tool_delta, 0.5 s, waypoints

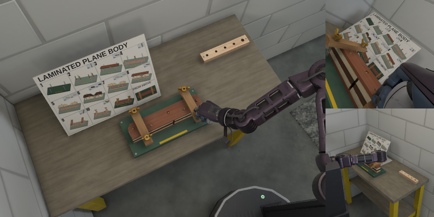R 142 1044 357, -29 95 10, -78 -29 55, 0, tips 18 37 67, 15 38 104, 5 36 63, -9 34 55, -19 33 51. Base. Camera 1177, 1 94 35, 100 -1 0

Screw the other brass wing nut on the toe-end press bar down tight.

R496499482t500501500i499504501m500500500r500500500l500500500 B500500500
